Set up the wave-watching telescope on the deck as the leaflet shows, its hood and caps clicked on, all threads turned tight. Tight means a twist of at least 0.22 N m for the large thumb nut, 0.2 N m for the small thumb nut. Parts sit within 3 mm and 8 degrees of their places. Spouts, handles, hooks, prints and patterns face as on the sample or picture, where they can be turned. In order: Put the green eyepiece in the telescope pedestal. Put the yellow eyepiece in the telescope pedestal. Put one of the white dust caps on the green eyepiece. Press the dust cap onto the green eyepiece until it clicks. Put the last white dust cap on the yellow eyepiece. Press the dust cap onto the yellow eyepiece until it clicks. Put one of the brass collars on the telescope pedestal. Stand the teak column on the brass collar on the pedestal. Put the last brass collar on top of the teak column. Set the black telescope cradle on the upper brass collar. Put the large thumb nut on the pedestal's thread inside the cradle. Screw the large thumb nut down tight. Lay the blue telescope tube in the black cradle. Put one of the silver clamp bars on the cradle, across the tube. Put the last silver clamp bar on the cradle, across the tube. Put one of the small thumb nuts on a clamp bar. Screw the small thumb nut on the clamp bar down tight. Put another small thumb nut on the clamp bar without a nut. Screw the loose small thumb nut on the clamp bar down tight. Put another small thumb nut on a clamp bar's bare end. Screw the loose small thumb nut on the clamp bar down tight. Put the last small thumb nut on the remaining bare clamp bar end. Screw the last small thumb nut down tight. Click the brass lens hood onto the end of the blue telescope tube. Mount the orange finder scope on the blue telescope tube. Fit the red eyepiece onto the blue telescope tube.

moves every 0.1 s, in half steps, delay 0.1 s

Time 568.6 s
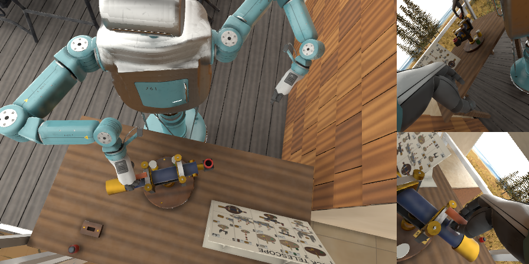C571 R444723282501600496525496403006t514536624i524557625m506557625e364679315 L582728369500600500556500583033t515486624i515420625m506456574e570664450

hold
R500504500t501516494i498492497m500492496
Rt500504499i500498499m500498499
R500502500t500499500i500501500m500501500
Rt500499500i500502500m499501500
R500500500t500499500i500502500m500502500
R500496500t500498500i500502500m500502500
R500476500t500493500i500506500m500508500
R500456500t501491500i500509500m500510500
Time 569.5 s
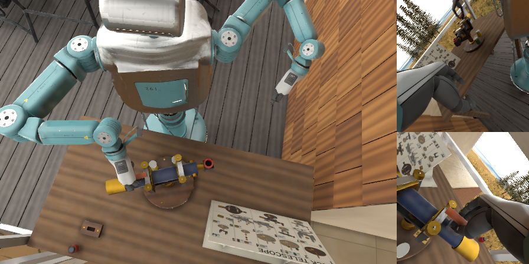C571 R444723282500600496525496403012t514533624i524559625m506560625e364679315 L582728369500600500556500583033t515486624i515420625m506456574e570664450

R501448502m500508500
R499454503t501497500
R500470500m500501500
hold
hold
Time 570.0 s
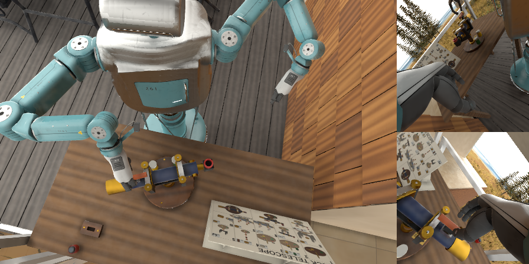C571 R444712282500600496525496403029t515524624i524568625m506569625e365674315 L582728369500600500556500583033t515486624i515420625m506456574e570664450

hold
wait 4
R524500505t500494500i500506500m500506500
R551500512t500489500i500512500m500511500e549488473
R578502518503502501500t500489500
R593502522m500506500
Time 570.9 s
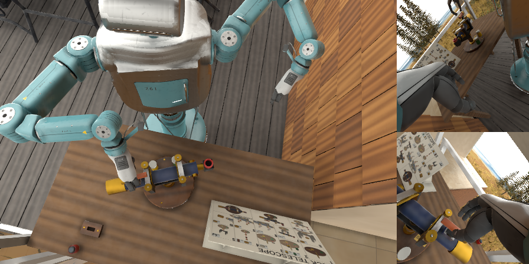C571 R449712283501600496526496403039t515520624i524574625m506574626e369673312 L582728369500600500556500583033t515486624i515420625m506456574e570664450

R603502524
R605500525
R605502525502500499500e607490480
R603504524
R603508524
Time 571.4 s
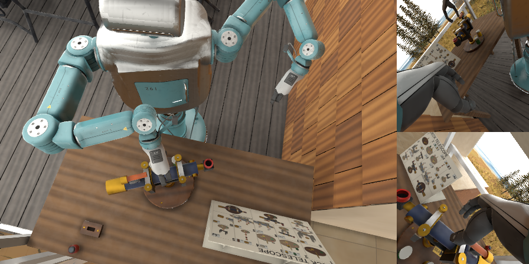C571 R472713289500600498525498403052t515513624i524580625m506580626e396671304 L582728369500600500556500583033t515486624i515420625m506456574e570664450

R603512524500502500500
R603520524e606500512
R600526523e600498518
R589536522501500497500e589506522
R572546518
